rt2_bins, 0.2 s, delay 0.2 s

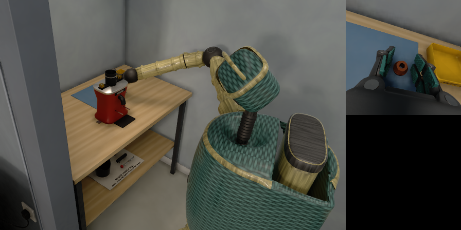R 929 -613 38, 78 -20 -59, -25 -97 0, 52. Base. Camera 58 810 991, 24 -79 -57, -93 -35 10

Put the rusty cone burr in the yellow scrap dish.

0 128 128 128 128 128 128 193 128 128 128
